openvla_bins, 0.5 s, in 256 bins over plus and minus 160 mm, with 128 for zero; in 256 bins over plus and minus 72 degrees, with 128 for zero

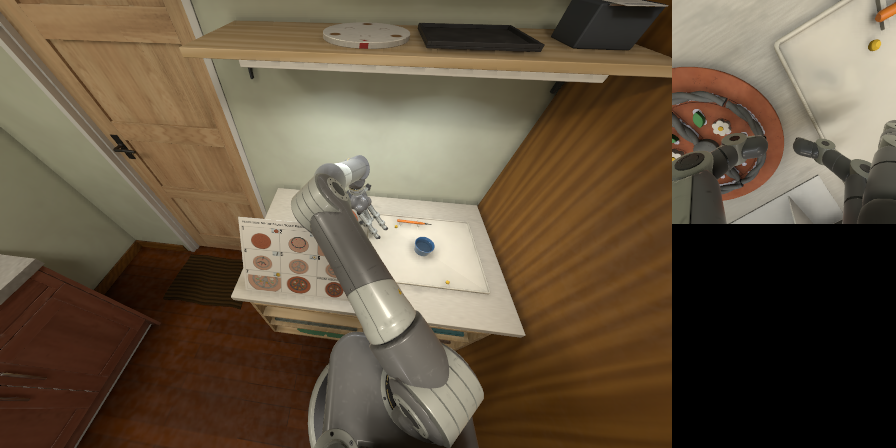R 98 -9 1018, 9 69 71, 76 41 -50, 29, tips 0 -31 157, 30 125 157, 0 21 160, -30 125 157. Base. Camera 1702, 0 -63 -77

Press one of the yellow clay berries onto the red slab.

237 124 136 128 88 80 33 128 132 128 128 128 128 128 127 128 128 128 128 128 128 128
